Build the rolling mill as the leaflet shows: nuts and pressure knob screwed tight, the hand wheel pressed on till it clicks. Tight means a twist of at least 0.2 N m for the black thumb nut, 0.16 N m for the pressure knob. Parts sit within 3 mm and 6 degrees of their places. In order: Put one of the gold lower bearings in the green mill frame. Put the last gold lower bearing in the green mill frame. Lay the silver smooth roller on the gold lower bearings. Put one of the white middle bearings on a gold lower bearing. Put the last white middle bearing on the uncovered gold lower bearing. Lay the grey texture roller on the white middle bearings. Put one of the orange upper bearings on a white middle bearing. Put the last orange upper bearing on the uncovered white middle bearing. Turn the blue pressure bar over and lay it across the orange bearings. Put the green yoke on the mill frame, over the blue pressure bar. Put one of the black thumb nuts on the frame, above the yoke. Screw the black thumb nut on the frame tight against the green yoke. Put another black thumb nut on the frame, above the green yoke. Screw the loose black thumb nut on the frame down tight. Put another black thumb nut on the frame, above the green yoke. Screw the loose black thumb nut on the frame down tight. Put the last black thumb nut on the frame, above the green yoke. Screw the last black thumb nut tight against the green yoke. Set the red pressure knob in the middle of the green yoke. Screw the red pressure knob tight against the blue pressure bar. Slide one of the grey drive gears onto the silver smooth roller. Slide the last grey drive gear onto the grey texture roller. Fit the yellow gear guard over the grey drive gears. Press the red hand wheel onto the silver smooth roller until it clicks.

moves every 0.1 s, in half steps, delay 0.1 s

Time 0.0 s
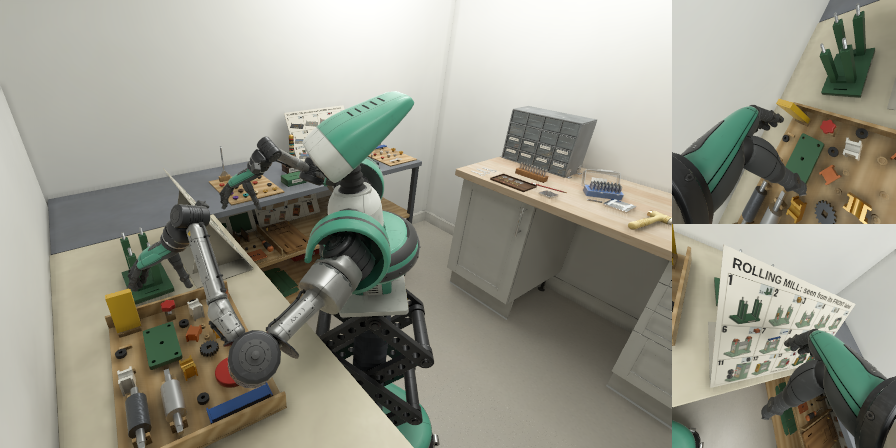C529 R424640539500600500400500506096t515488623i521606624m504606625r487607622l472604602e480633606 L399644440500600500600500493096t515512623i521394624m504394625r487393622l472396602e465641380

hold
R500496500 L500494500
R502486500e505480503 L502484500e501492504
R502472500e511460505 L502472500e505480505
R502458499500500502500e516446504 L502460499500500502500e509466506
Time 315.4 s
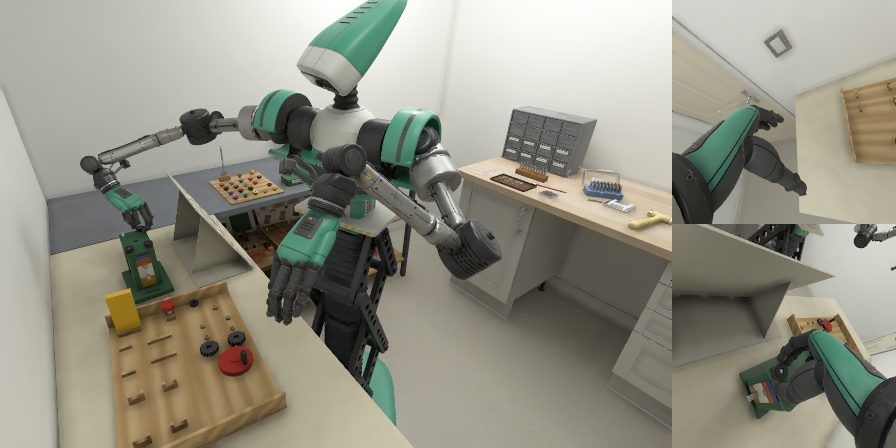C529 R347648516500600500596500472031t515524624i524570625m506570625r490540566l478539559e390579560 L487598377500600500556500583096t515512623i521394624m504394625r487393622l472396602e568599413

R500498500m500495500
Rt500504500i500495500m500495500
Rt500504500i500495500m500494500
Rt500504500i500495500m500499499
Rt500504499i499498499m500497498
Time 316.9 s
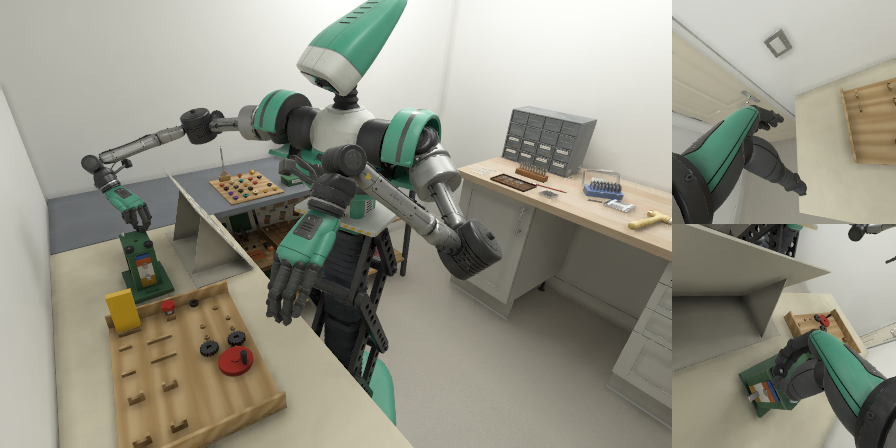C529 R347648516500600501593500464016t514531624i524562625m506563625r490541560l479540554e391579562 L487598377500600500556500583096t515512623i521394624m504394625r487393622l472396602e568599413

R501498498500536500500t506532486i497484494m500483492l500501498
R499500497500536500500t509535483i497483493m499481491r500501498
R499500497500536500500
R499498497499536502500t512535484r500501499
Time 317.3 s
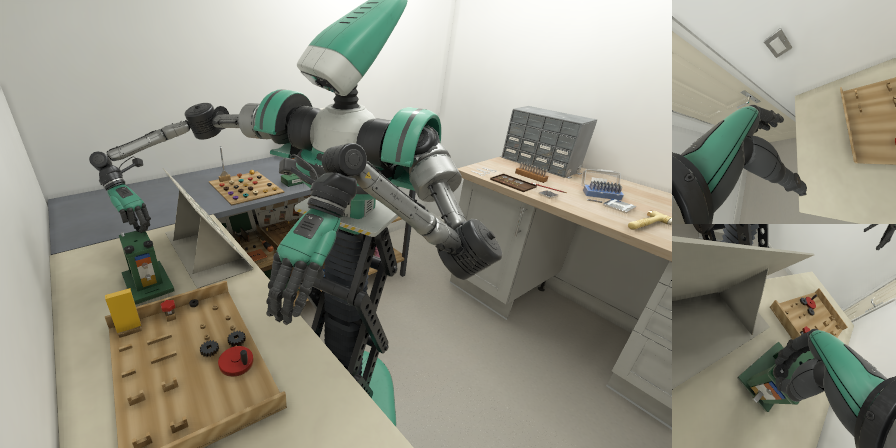C529 R348648516500600501581500441015t510532624i524561625m506564626r490542557l478542551e393576568 L487598377500600500556500583096t515512623i521394624m504394625r487393622l472396602e568599413

R499498497497536501500t513534484m501480491r500501499
R499498497497538501500
R499498497499538502500t515535483m500480490
R499498497499538502500
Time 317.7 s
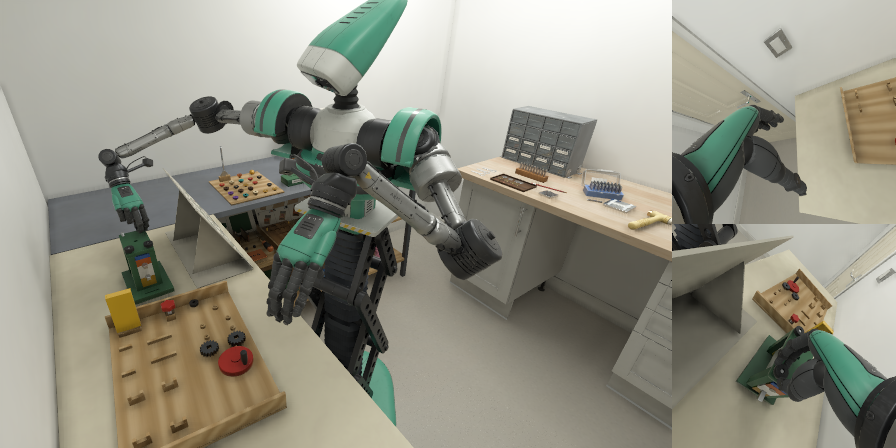C529 R348649516500600500564500423015t508532623i525560625m508564626r490543556l478542551e395572574 L487598377500600500556500583096t515512623i521394624m504394625r487393622l472396602e568599413

R499498497500538500500t518535483m497479489
R498500499500536500500
R502498501500524500500t519535483i495483493m497481491
hold
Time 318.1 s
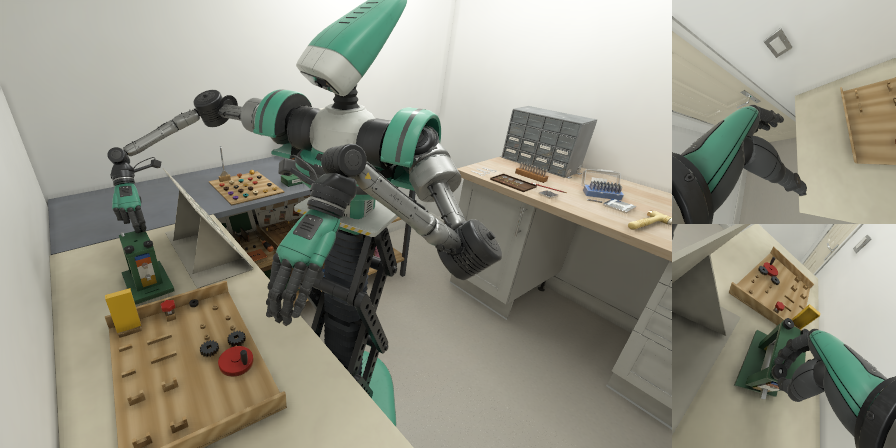C529 R348649516501600500541500409014t507533623i525561625m508562625r490543556l478542551e398568578 L487598377500600500555500583096t515512623i521394624m504394625r487393622l472396602e568599412

Rt521535483m498482492
Rt522535482i496481492m501485493
Rt517531486i497483493m501487494
R502498501500504500500t509514497i499493498m500494498
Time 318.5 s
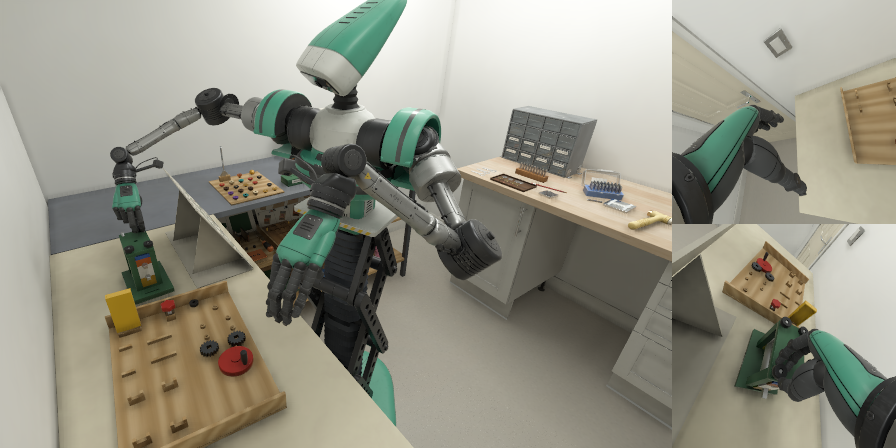C529 R348649516500600500538500408014t507533623i524562625m504561625r490543556l478542551e399567579 L487598377500600500555500583096t515512623i521394624m504394625r487393622l472396602e568599412

Rt499500500i501500500m499500500
Rt500499500i499501500m499501500
Rt501499500i499502500m499501500
R499500502501500503500t502498500i499502500m500502499
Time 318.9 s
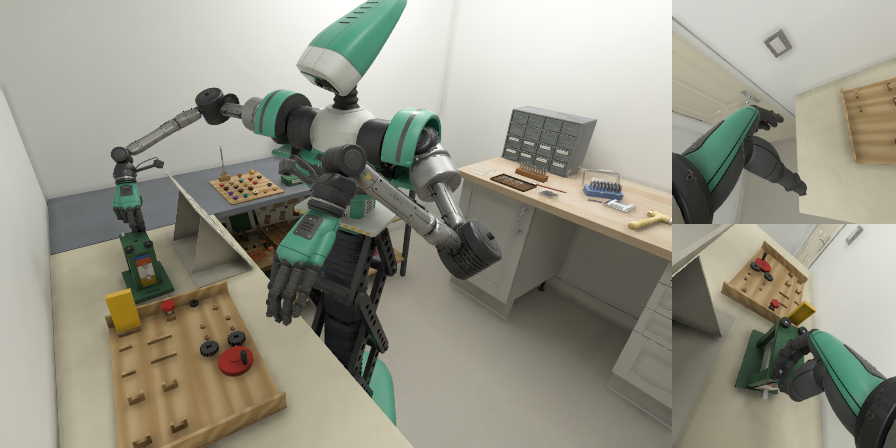C529 R348648516501600500537500407017t505531623i525563625m503562625r490543556l478542551e399567580 L487598377500600500556500583096t515512623i521394624m504394625r487393622l472396602e568599413

Rt502496500i500504500m500504499r500500501
R500500500500500500500t506492501i500508500m501508500r500497503l500500503
Rt506494501i500508500m502507501r500498506l500499504
Rt507503501i500499500m503500501r500498509l501497508
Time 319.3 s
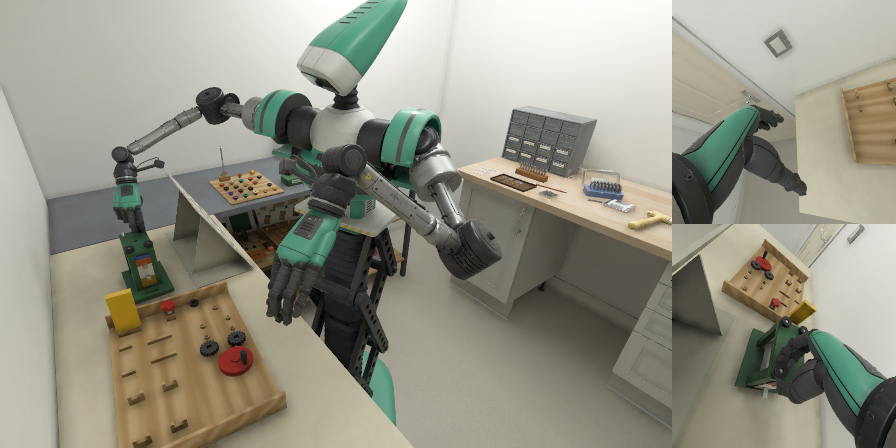C529 R348648516500600501537501407026t508526624i524568625m503567624r490542557l478542552e399567580 L487598377500600500556500583096t515512623i521394624m504394625r487393622l472396602e568599412

Rt504507500i500495500m502496500r500500507l501498506
Rm501495500
Rt501505500i500495500m500495500
Rt501499500i500495500m500495500
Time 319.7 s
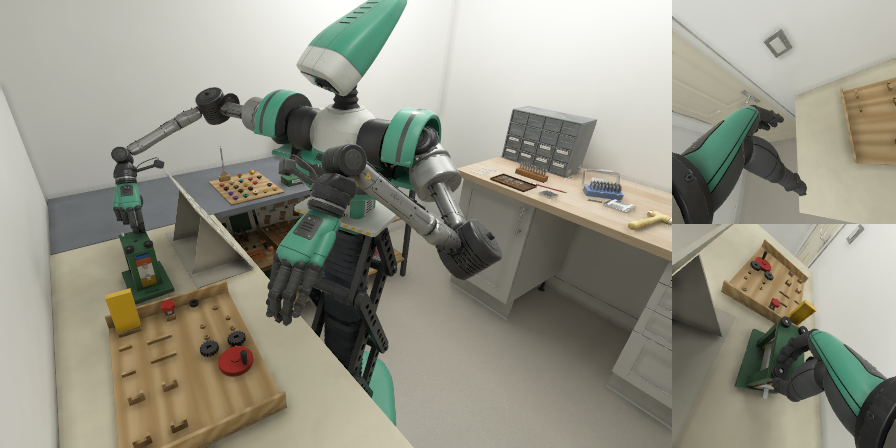C529 R348649516500600501537500407023t514529624i524567625m506566625r490540566l479539559e399567580 L487598377500600500556500583096t515512623i521394624m504394625r487393622l472396602e568599413

Ri500495500m500498500
Rt501506499i499498499m500498499
Rt502522493i498493497m500492496r500500498l500500498
Rt503530489i498489496m500488495r500500497l501500497
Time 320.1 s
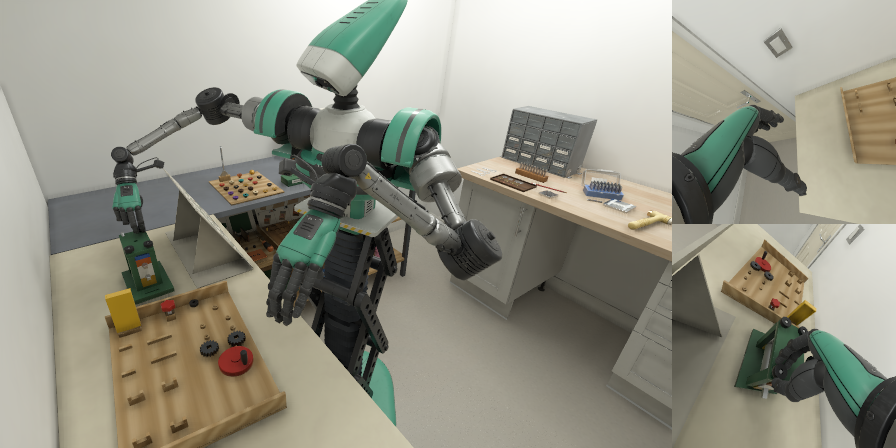C529 R348649516500600500537500407021t515528625i524563626m506564626r490540566l479539560e399567580 L487598377500600500555500583096t515512623i521394624m504394625r487393622l472396602e568599412

Rt503527490i498488496m500488495r500500497
Rt503526490i498487496r500500497l501501497
Rt503526490m499487495r500500497
Rt503527489m499487494r500500497l500500498
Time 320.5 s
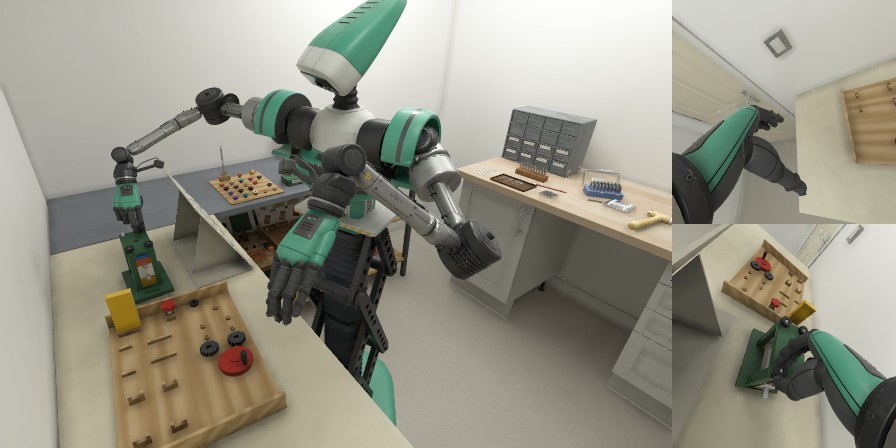C529 R348649516500600500537500407017t515531624i524563625m506563625r490540563l479539556e399567580 L487598377500600500556500583096t515512623i521394624m504394625r487393622l472396602e568599413

R500498500500512500500t504528488i498487495r500500497l500500498e505498509
R500498500500526500500t504529488m500487494l500500498
R501498498499534502500t505532486i498485494m500485493r500501497l500501498
R501498498499536502500t506535484i497483494m499483492l500501498
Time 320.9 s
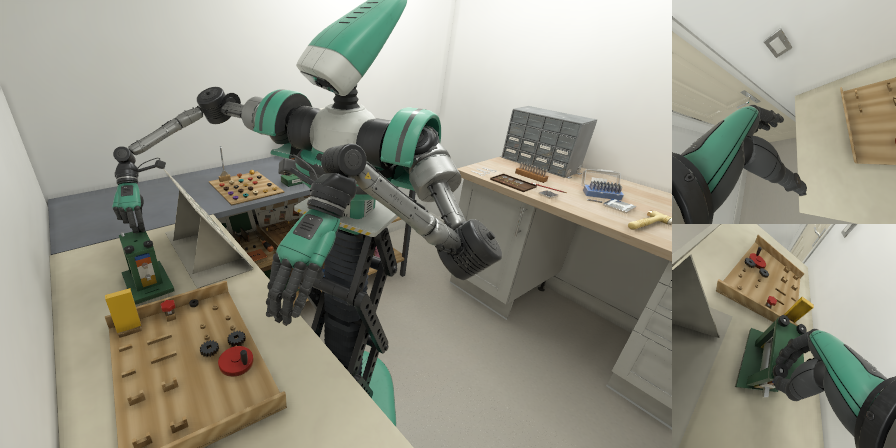C529 R348649516500600501529500404017t513532624i524563625m506564625r490540559l479540553e400566581 L487598377500600500556500583096t515512623i521394624m504394625r487393622l472396602e568599413

R500498500500536500500t508536483m499482491
R498498499500536500500r499501499l500501499
R498498499499536502500t512535483i497485494
R498498499499536502500
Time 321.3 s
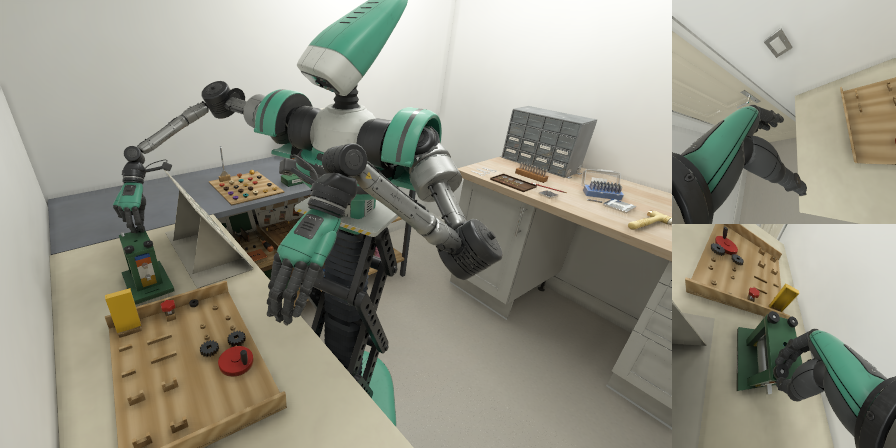C529 R349649516500600501504501400016t508532624i524561625m507564625r490541557l478541552e403562585 L487598377500600500556500583096t515512623i521394624m504394625r487393622l472396602e568599413

R498498499500536500500t515536483m497481491r500501499
R498498499500538500500
R497498501500538500500t519536483r500501499e512480508
R500498500500536500500
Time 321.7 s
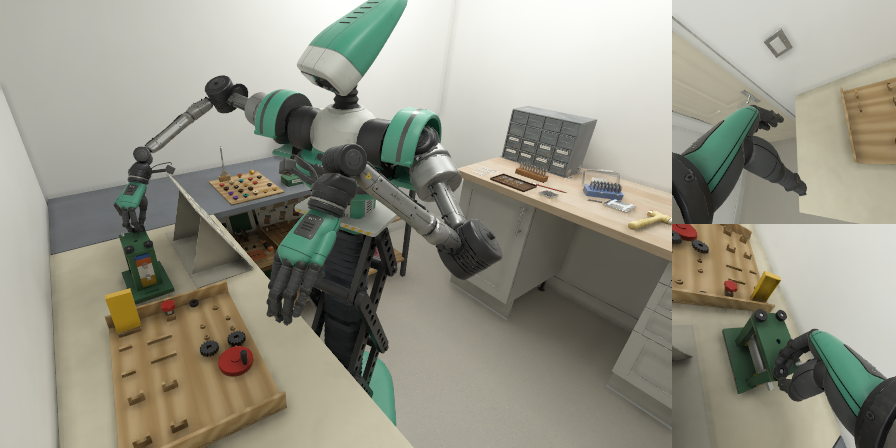C529 R349649516500600500478500402014t506533623i524561625m505562625r490542556l478542551e406558587 L487598377500600500555500583096t515512623i521394624m504394625r487393622l472396602e568599413

R500498500501536503500t519535483i496484494m501484493
R500498500501536503500
R500498500500526500500
Rt519535483m500481491
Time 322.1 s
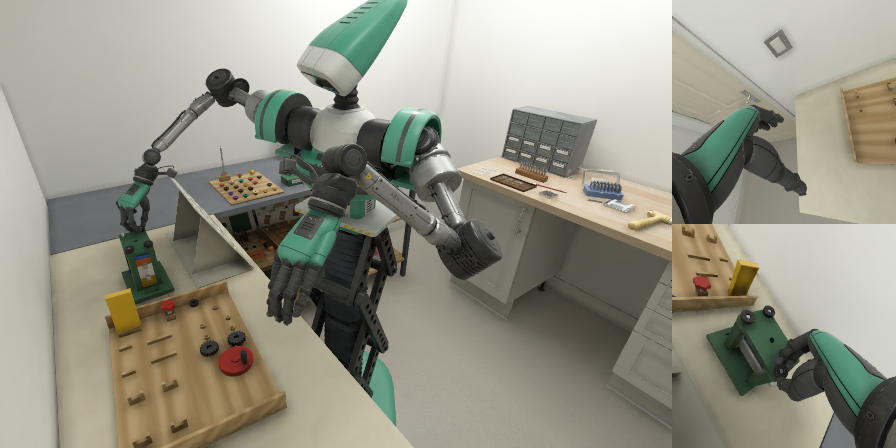C529 R349649516500600501454500411015t508533623i525561625m506564625r490543556l478542551e407553587 L487598377500600500555500583096t515512623i521394624m504394625r487393622l472396602e568599413

R497500501500504500500
Rt520536482m499481490
Rt516532486i497487495m498483492
Rt508514496i498494498m498493497
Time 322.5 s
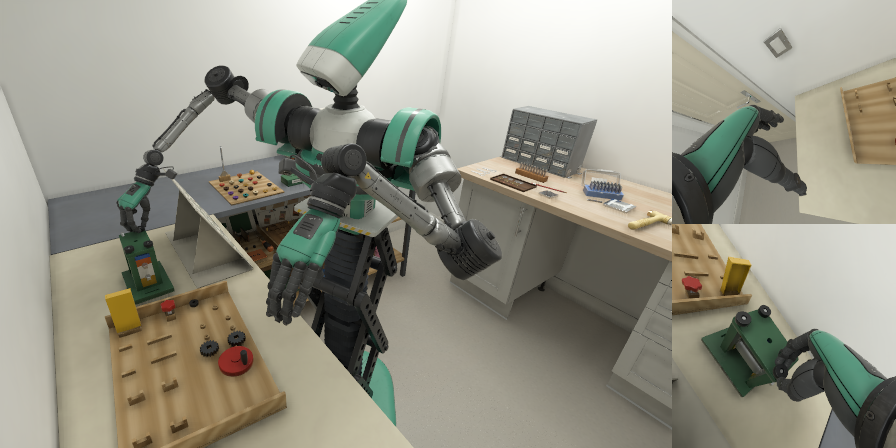C529 R349649516500600500450500413015t509532623i525561625m508564625r490543556l478542551e407551586 L487598377500600500556500583096t515512623i521394624m504394625r487393622l472396602e568599412

R500498500500500500500t499500500i499500500m500500501
R500492500t500499500i499501500m501501500
R499482502500502500500t501498500i500502500m501501500
R499466502i500502499m500502499
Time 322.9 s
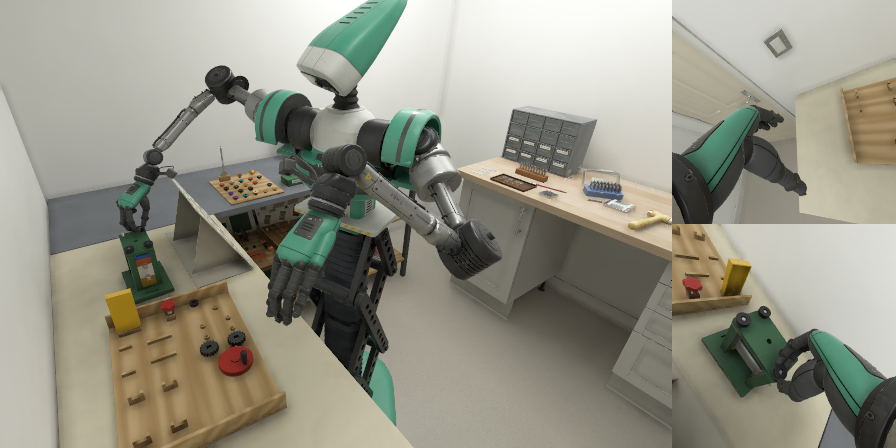C529 R349648516500600500451500413019t507530624i525563625m508565626r490543556l478542551e407551586 L487598377500600500556500583096t515512623i521394624m504394625r487393622l472396602e568599412

R502452501t501496500i500504500m500504500r500500501
R502460501t504492501i500508501m499507500r500497503l500500503
Rt505493501i499506501m499504500r500498506l500499504
R498496499t505496500i499504500r500499504l501498506
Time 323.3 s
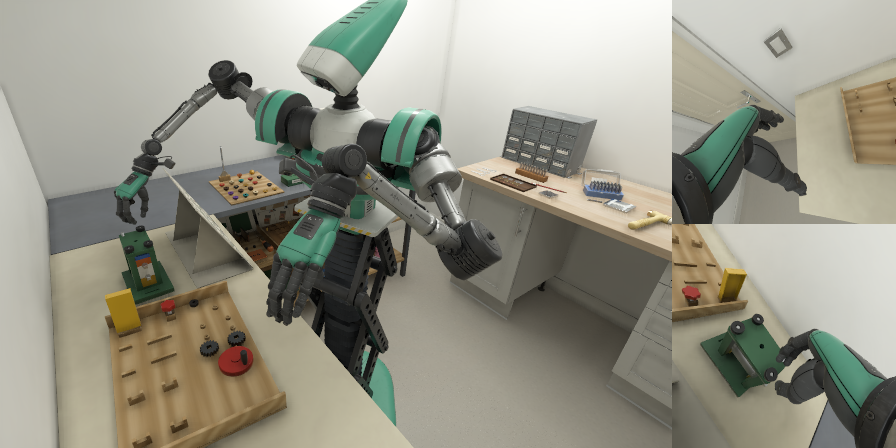C529 R349640516500600500450500414030t510525624i525569625m507571626r490541558l478542553e410547588 L487598377500600500556500583096t515512623i521394624m504394625r487393622l472396602e568599412

R498500499t503499500r500500503
Rt502500500r500500502l500500502
Rr500500502l500500502
R503498499r500500502
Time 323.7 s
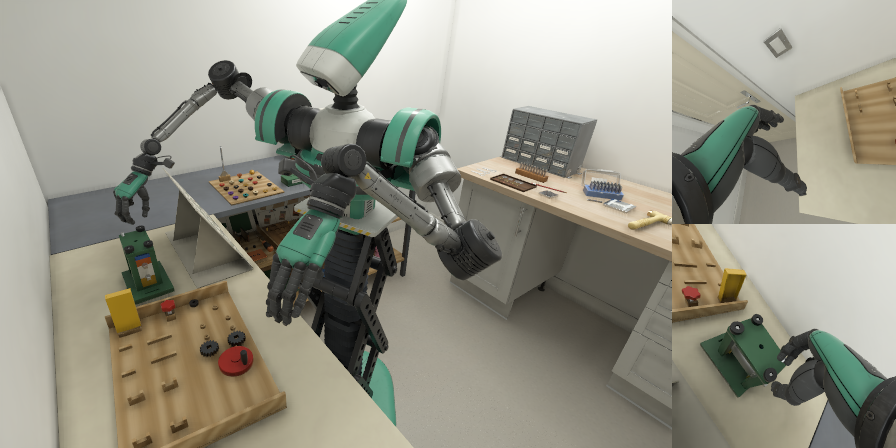C529 R349640516500600500450500413034t514522624i524571625m507571625r490540563l478540557e410547588 L487598377500600500556500583096t515512623i521394624m504394625r487393622l472396602e568599413

R522498482500478500500r500500502l501499502
R544500459500450500500r500500502
R560500445500432500500r500500502
R565500440501426498500
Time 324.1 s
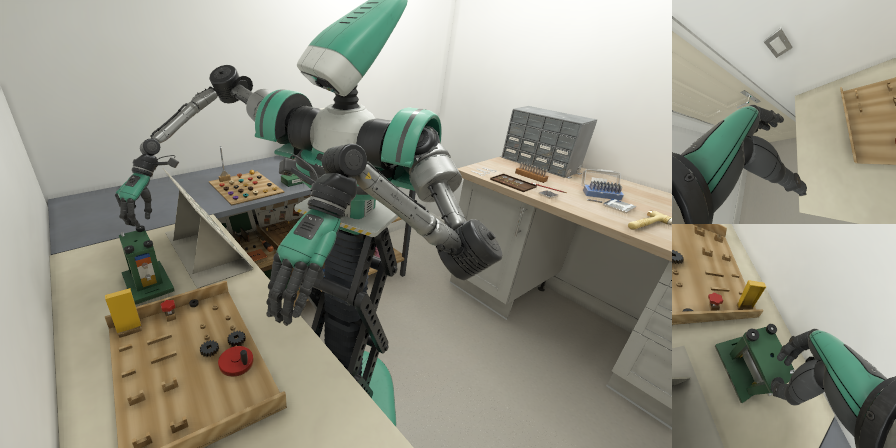C529 R355640510500600500471500404034t514522624i524571625m507571625r490540565l479539560e410551589 L487598377500600500556500583096t515512623i521394624m504394625r487393622l472396602e568599413

R564500442501428498500
R560500445499432497500
R559500447499434497500
R559500447501432498500
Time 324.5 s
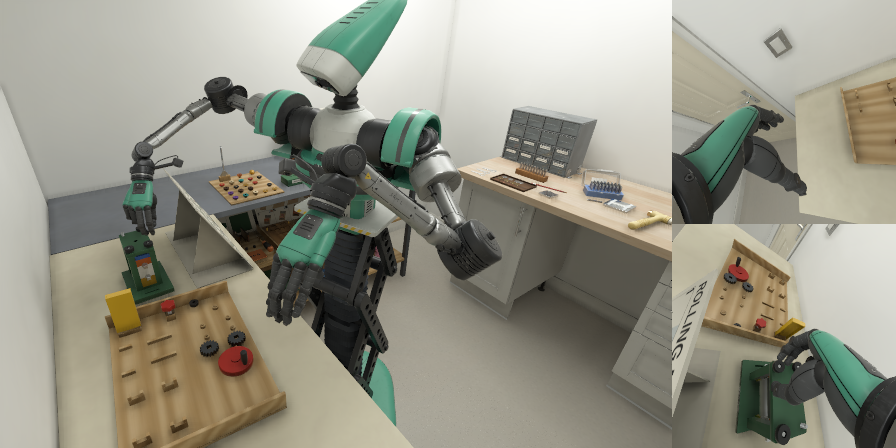C529 R368640499500600500522500402034t514522624i524571625m507571625r490540566l479539560e405559586 L487598377500600500556500583096t515512623i521394624m504394625r487393622l472396602e568599413

R557500448500434500500
R556500449500436500500
R551508454501438498500
R546520460501440498500
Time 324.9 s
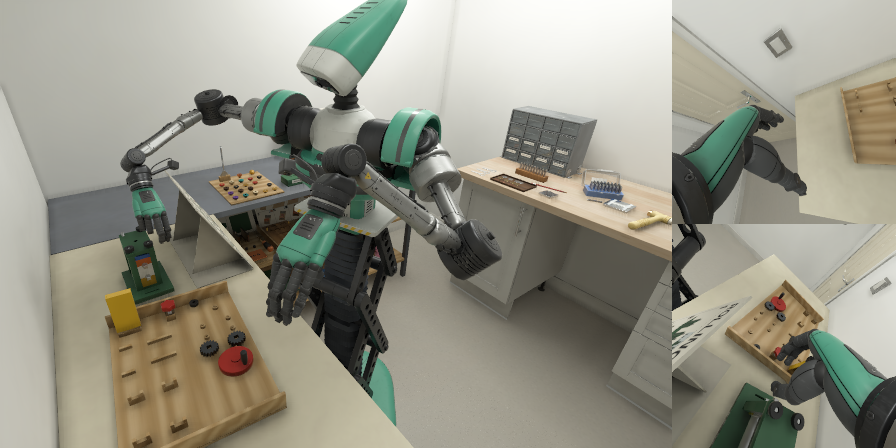C529 R380640488500600500565500424034t514522624i524571625m507571625r490540566l479539560e398568578 L487598377500600500556500583096t515512623i521394624m504394625r487393622l472396602e568599413

R543538461501436498500
R543554461500428500500
R541566462500424500500
R537570465500424500500
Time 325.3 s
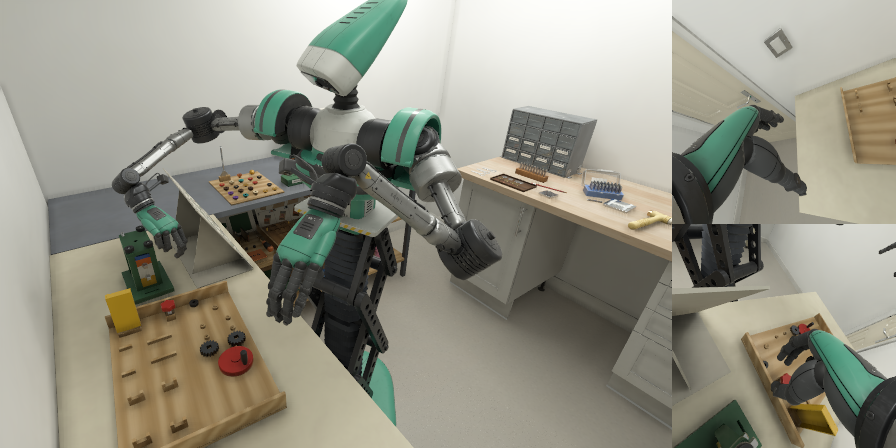C529 R389649480500600499593500464034t514522624i524571625m507571625r490540566l479539560e392579564 L487598377500600500556500583096t515512623i521394624m504394625r487393622l472396602e568599412

R536572467502426501500
R535570470502430501500e501550411
R535568470500432500500e506540414
R534564472500434500500
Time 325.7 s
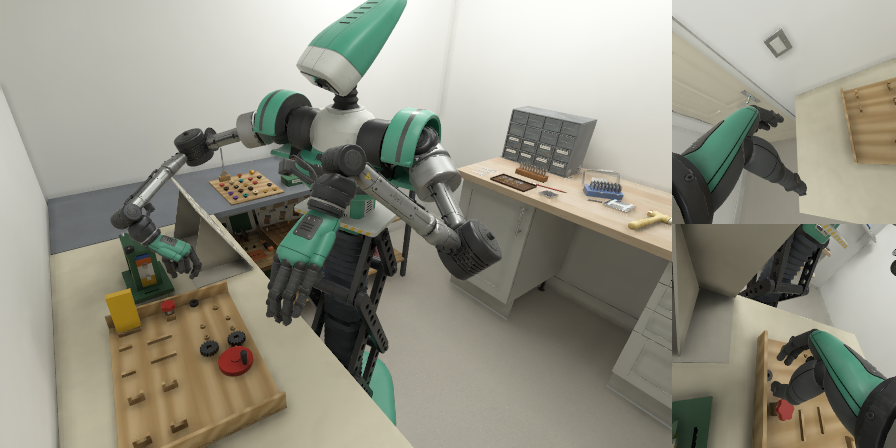C529 R396664474501600500599499516034t514522624i524571625m507571625r490540566l479539560e390592545 L487598377500600500555500583096t515512623i521394624m504394625r487393622l472396602e568599413

R523544480502454501500
R509518491501480503500
hold
hold
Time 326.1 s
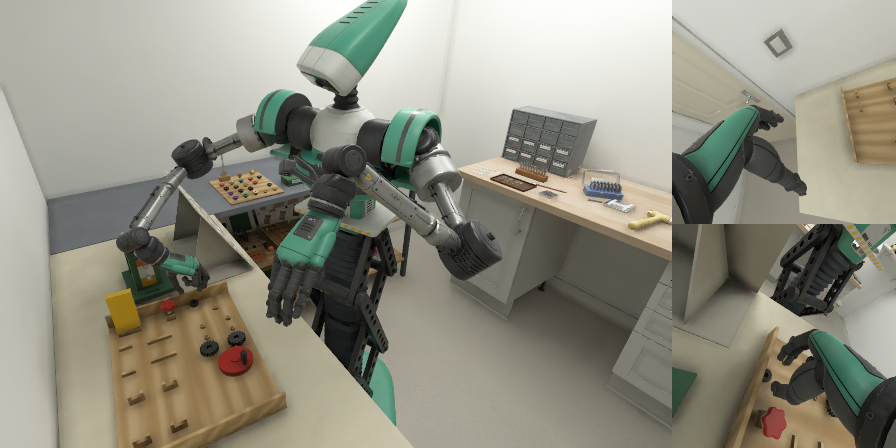C529 R400671470500600501591500542034t514522624i524571625m507571625r490540566l479539560e392597533 L487598377500600500556500583096t515512623i521394624m504394625r487393622l472396602e568599413

hold
hold
R502518501
R502538501
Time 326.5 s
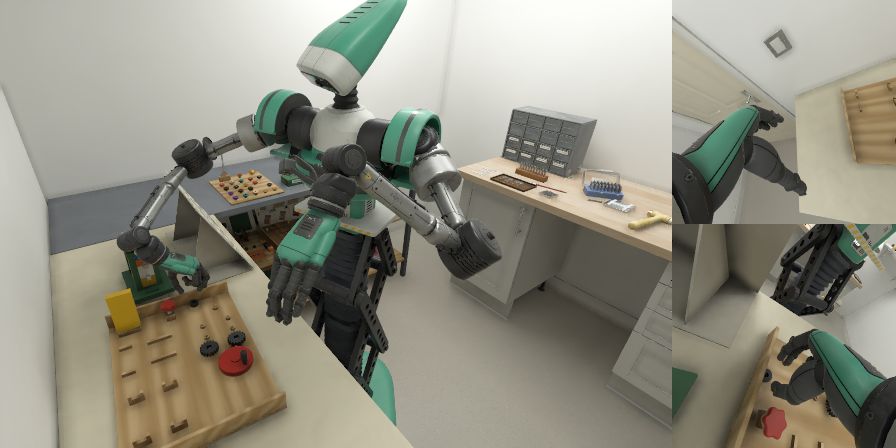C529 R400671470500600500591500542034t514522624i524571625m507571625r490540566l479539560e392597533 L487598377500600500556500583096t515512623i521394624m504394625r487393622l472396602e568598413

R502550501
R499550502
R500544500
R500532500
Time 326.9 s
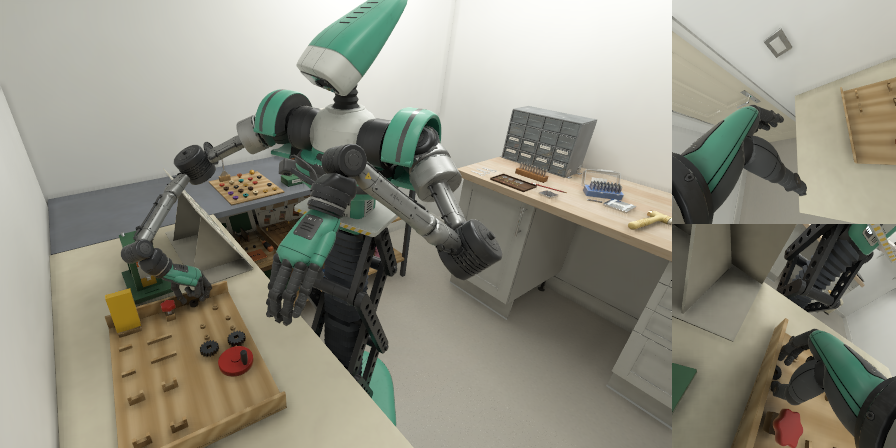C529 R400682470500600500591500542034t514522624i524571625m507571625r490540566l479539560e394601531 L487598377500600500555500583096t515512623i521394624m504394625r487393622l472396602e568599413

R502516501
hold
hold
hold
Rt501505500i500496500m500495500
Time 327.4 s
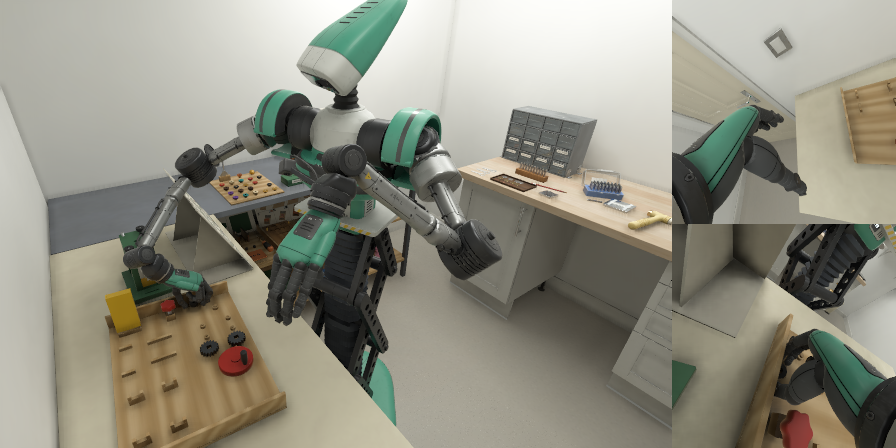C529 R400685470500600500591500542034t514522624i524571625m507571625r490540566l479539560e395603529 L487598377500600500556500583096t515512623i521394624m504394625r487393622l472396602e568598413

R500500500
Rt500505500i500496500m500495500
Rt500504500i500496500m500494500
Rt500504500i500496500m500495500
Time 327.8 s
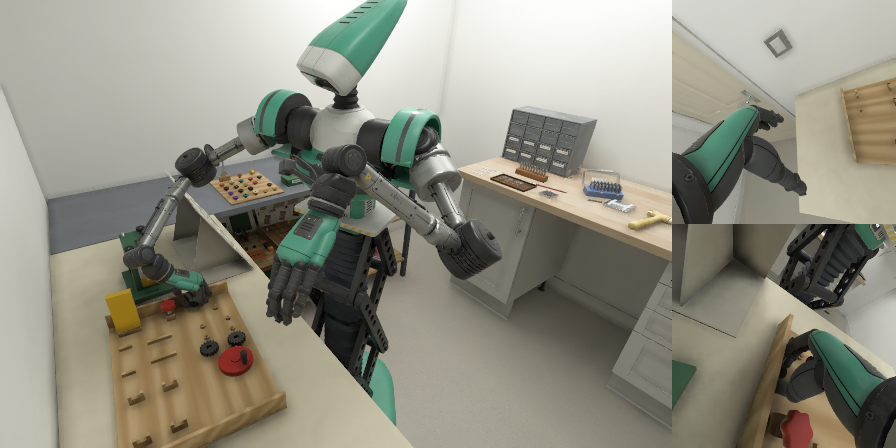C529 R400685470500600500591500542024t515528624i524567625m507566625r490540566l479539560e395603529 L487598377500600500556500583096t515512623i521394624m504394625r487393622l472396602e568599413

Rt500504500i500496500m500494500
Rt500501500i499500500m500499500
Rt501511497i499496499m499495498r500500499l500500499
R498496499t502521493i498491497m499491495r500500497l500500497
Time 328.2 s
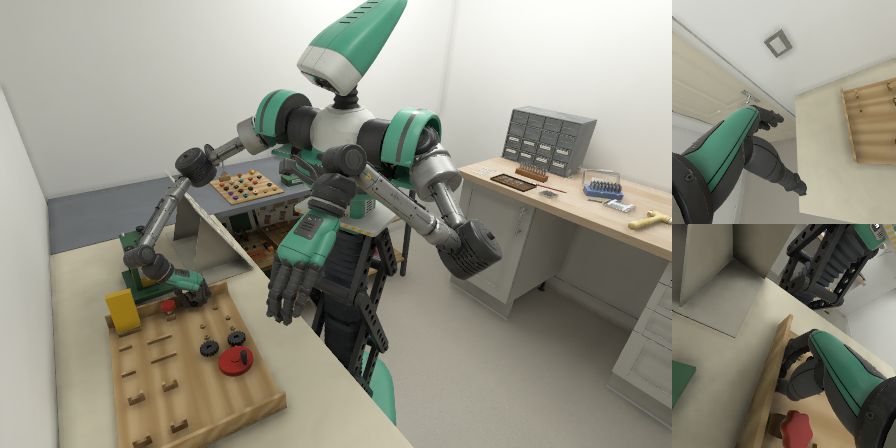C529 R400685470500600500591500542021t515528625i524565626m507562626r490540566l479539560e395603529 L487598377500600500556500583096t515512623i521394624m504394625r487393622l472396602e568598413

R500488500t503527490i498487496m499487494
R500468500t502525490r500500497l501500497
R500446500t502525490i498486495m500487494r500500497l501501497
R500446500
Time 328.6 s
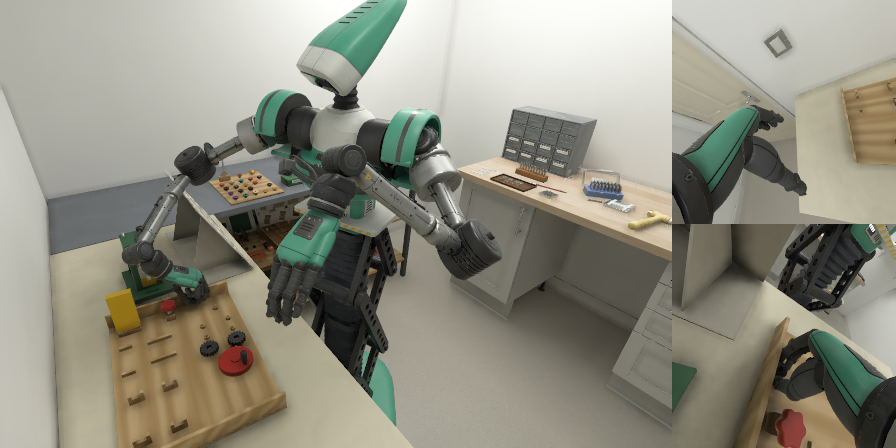C529 R400680470500600500591500542017t516532624i523565625m506561625r490540562l479539556e394601530 L487598377500600500556500583096t515512623i521394624m504394625r487393622l472396602e568599413

R500470500r500500497l500500498
Rl500500498
R500500500r500501497l500500498
hold
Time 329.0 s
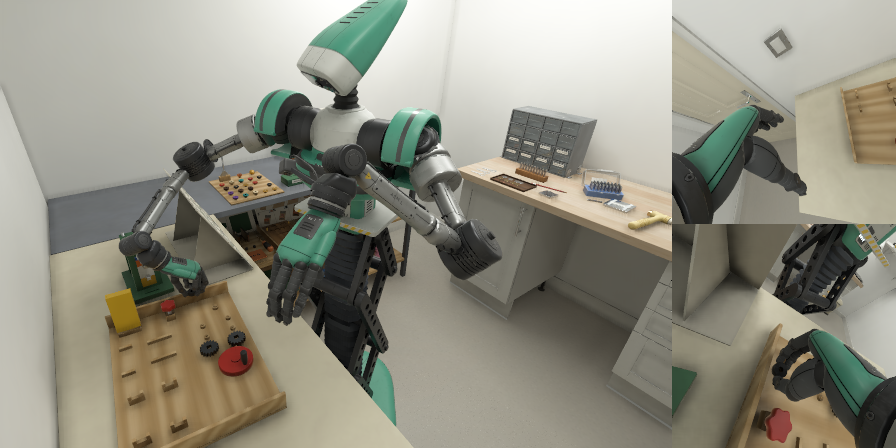C529 R400675470500600500591500542017t516531624i523565625m507561625r490540559l479540553e393599532 L487598377500600500556500583096t515512623i521394624m504394625r487393622l472396602e568598413

Rt501525491r500501498l500501498
hold
R489478508500512500500e491482518
R468442520500530500500r499501499l500501499
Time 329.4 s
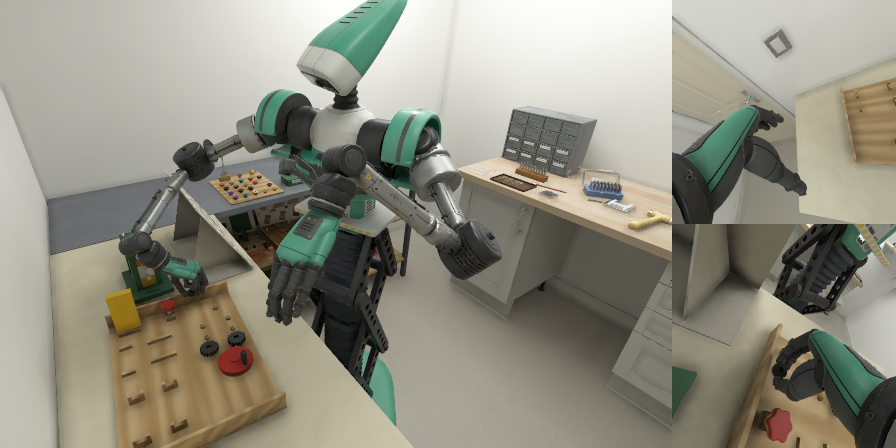C529 R400675470500600500591500541017t515531624i523564625m507561625r490541557l478541551e393599532 L487598377500600500556500583096t515512623i521394624m504394625r487393622l472396602e568599413

R450414529500544500500
R446404534498548499500
R445402535498550499500
R440402537500552500500
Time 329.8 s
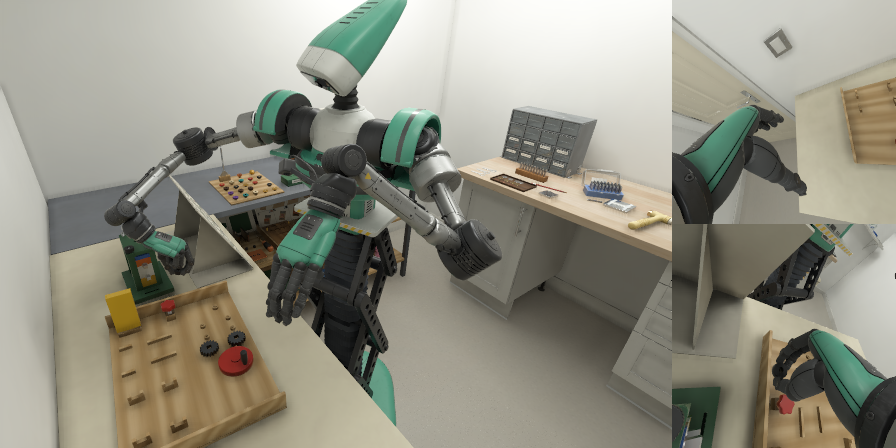C529 R390657476500600500599500512017t514531624i523564625m507561625r490542556l478542551e390591544 L487598377500600500556500583096t515512623i521394624m504394625r487393622l472396602e568599412

R434416539501552498500
R434440539501546498500
R427468545500544500500
R415488552500546500500
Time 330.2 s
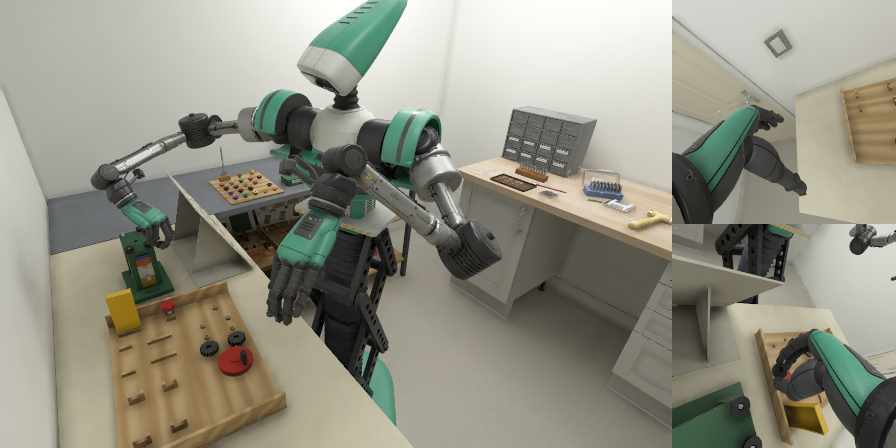C529 R377642484500600500597500476017t514531624i523564625m507561625r490542556l478542551e390582557 L487598377500600500556500583096t515512623i521394624m504394625r487393622l472396602e568599413

R407498557500546500500
R408498555500544500500
R408500557500546500500
R401500561502550501500
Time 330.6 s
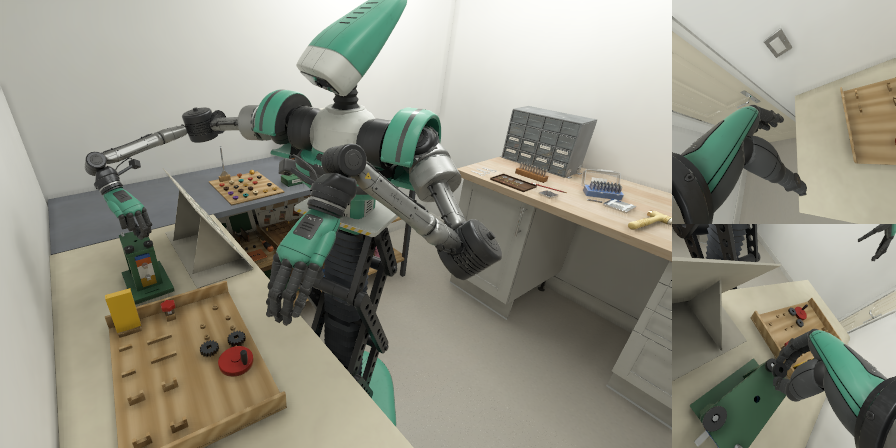C529 R357641496501600500584499446017t514531624i523564625m507561625r490542556l478542551e391579563 L487598377500600500556500583096t515512623i521394624m504394625r487393622l472396602e568599412

R405504558501548503500t504526490i499487496r500501500
R418512549501540503500
R443514535501528503500
R472508515
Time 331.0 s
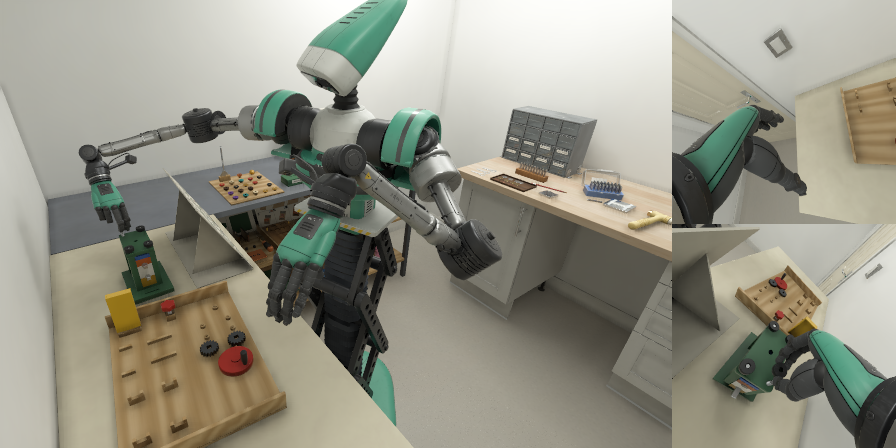C529 R339643507501600500562500422017t515531624i525564625m507561625r490543556l478542551e391579563 L487598377500600500556500583096t515512623i521394624m504394625r487393622l472396602e568599412

hold
R501498498500500500500
hold
hold
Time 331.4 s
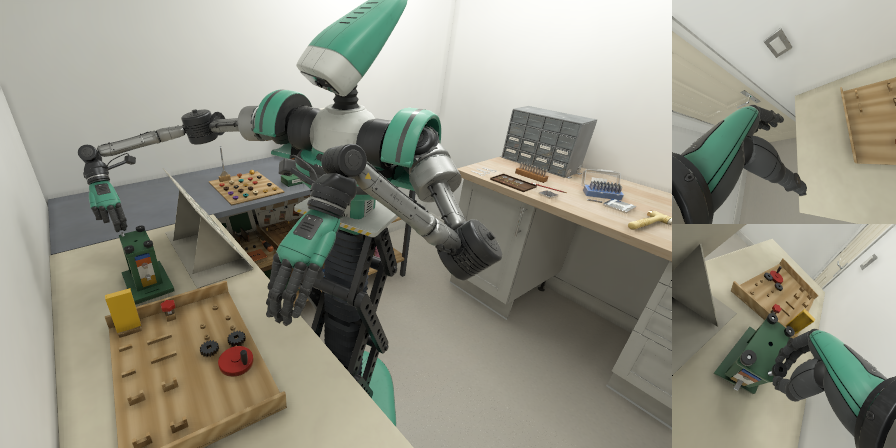C529 R337643508500600500559500420017t515531624i525564625m507561625r490543556l478542551e391580562 L487598377500600500556500583096t515512623i521394624m504394625r487393622l472396602e568599413

hold
R500510500e499494497
R502516501
R501514498
R501510498
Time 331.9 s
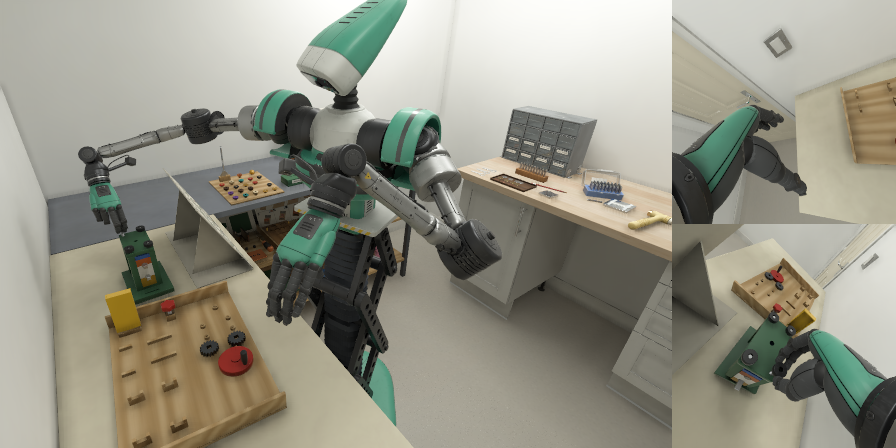C529 R337645508500600500560500420017t515531624i525564625m507561625r490543556l478542551e391579562 L487598377500600500556500583096t515512623i521394624m504394625r487393622l472396602e568598413

R499506497
R499504497
R501506498
R500508500
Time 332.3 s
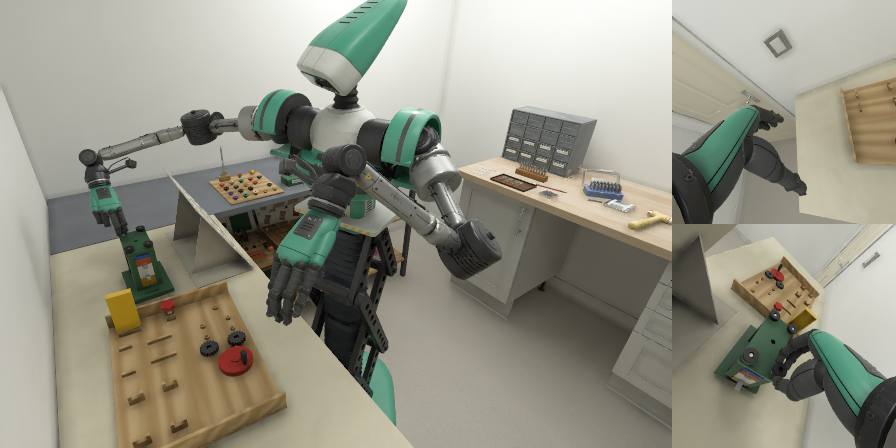C529 R337647508500600500560500420017t515531624i525564625m507561625r490543556l478542551e391580561 L487598377500600500556500583096t515512623i521394624m504394625r487393622l472396602e568599413

R500506500
hold
hold
R501502498
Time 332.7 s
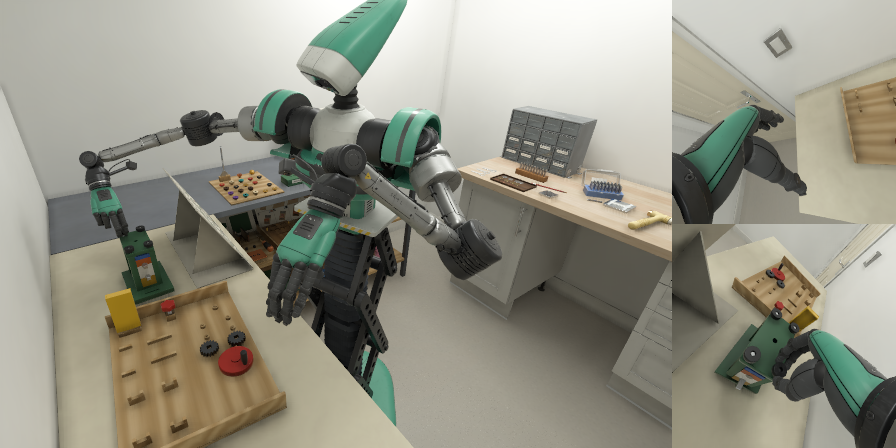C529 R337648508500600500560500420017t515531624i525564625m507561625r490543556l478542551e391580560 L487598377500600500556500583096t515512623i521394624m504394625r487393622l472396602e568598413

R501504498500508500500
R500506500500544500500
R500506500502584501500
R499504502501606503500m499489495
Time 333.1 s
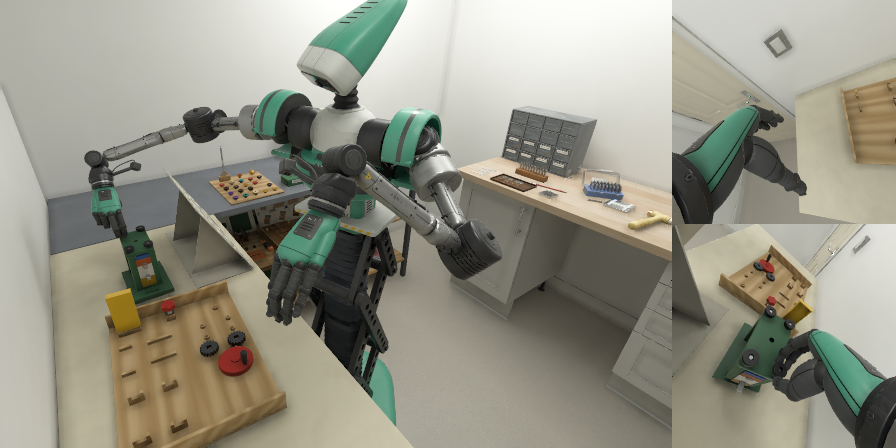C529 R337648508501600501542500409016t515531624i525563625m507560625r490543556l478542551e392579564 L487598377500600500556500583096t515512623i521394624m504394625r487393622l472396602e568598413

R501504503499604502500
R500504500497568501500
hold
hold
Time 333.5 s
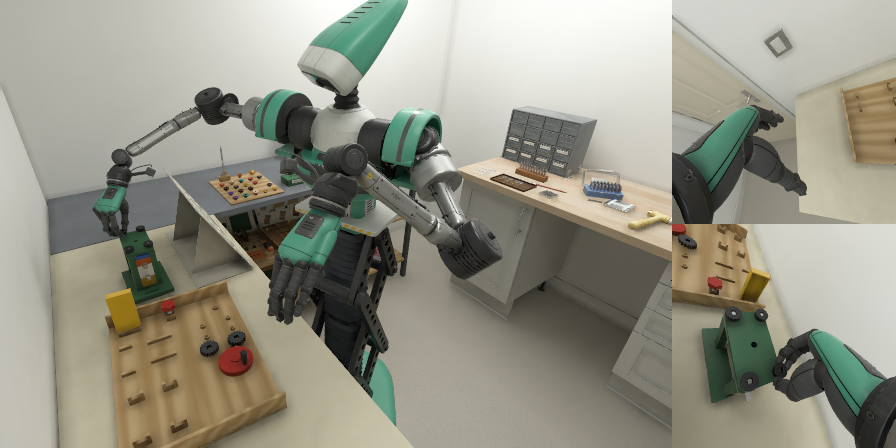C529 R337648508500600500485500401016t515531624i525563625m507561625r490543556l478542551e398567578 L487598377500600500555500583096t515512623i521394624m504394625r487393622l472396602e568598413

hold
R503502499500502500500t503520493i498491497m499491496
R504498500500498500500t501507498i499497499m500497499
R504500500501466498500t500499500i500501500m500501500
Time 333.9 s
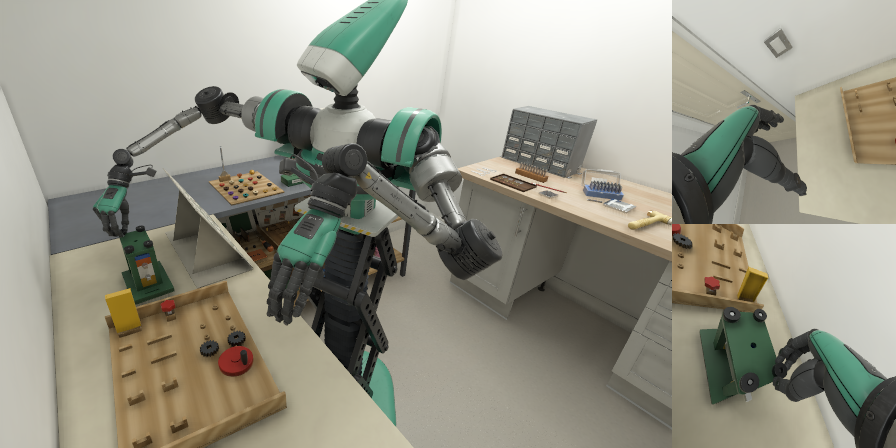C529 R337648508500600500484500401017t514530624i525563625m506561625r490543556l478542551e398566579 L487598377500600500556500583096t515512623i521394624m504394625r487393622l472396602e568599413

R503500499501432498500t500499500i500501500
R503500499501416498500t500498500i500502500m500501500
R502498501500414500500t500498500i500502500m500502500
R500500500500414500500t500495500i500505500m500507500r500499501l500499501
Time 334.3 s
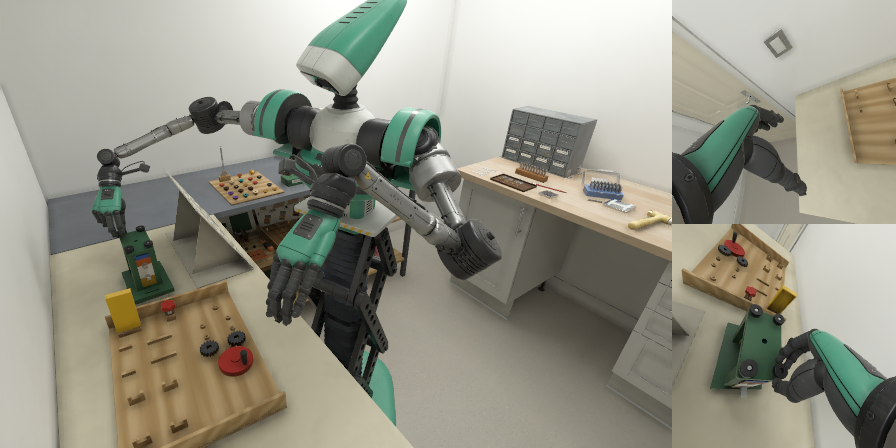C529 R337648508500600500530500405022t515527624i525565625m506563625r490543556l478542551e395573573 L487598377500600500555500583096t515512623i521394624m504394625r487393622l472396602e568598413

R500500500501414498500m500507499r500499504
R500500500501414498500i499502500m500505500l500499504
R500500500501418498500t501500500i499501500r500499507l501499503
R500498500503448499500l501499506
